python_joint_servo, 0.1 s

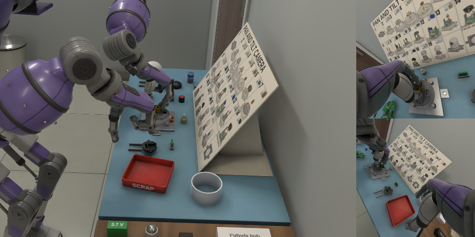R joints 73 50 -19 108 68 -88 -2, 536 -246 152, -1 -1 -100, 82 57 -1, 46, tips 15 5 124, 15 88 125, 7 44 74, -10 40 66. L joints 124 17 -107 103 57 -93 126, 531 30 60, 1 -2 -100, -81 -58 0, 13, tips 16 -32 124, 25 -60 125, 6 -60 126, -10 -43 57. Torso joints 353. Base. Camera 721 -887 633, -11 83 -55, 98 17 6
right.servo_j([1.271, 0.865, -0.336, 1.884, 1.185, -1.528, -0.041])
right.gripper.move(0.046)
right.move_thumb(0.015, 0.005, 0.124)
right.move_index(0.015, 0.088, 0.125)
right.move_middle(0.007, 0.044, 0.074)
right.move_ring(-0.010, 0.040, 0.066)
left.servo_j([2.163, 0.300, -1.876, 1.798, 0.991, -1.622, 2.196])
left.gripper.move(0.013)
left.move_thumb(0.016, -0.032, 0.124)
left.move_index(0.025, -0.060, 0.125)
left.move_middle(0.006, -0.060, 0.126)
left.move_ring(-0.010, -0.043, 0.057)
torso.move(0.353)
base.move(0.000, 0.000, 0.000)

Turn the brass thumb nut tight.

right.servo_j([1.273, 0.865, -0.336, 1.884, 1.186, -1.529, -0.041])
right.move_index(0.015, 0.089, 0.125)
left.servo_j([2.105, 0.160, -1.804, 1.544, 1.173, -1.850, 2.502])
left.gripper.move(0.015)
left.move_index(0.024, -0.061, 0.125)
left.move_middle(0.006, -0.062, 0.126)
left.move_ring(-0.010, -0.042, 0.060)
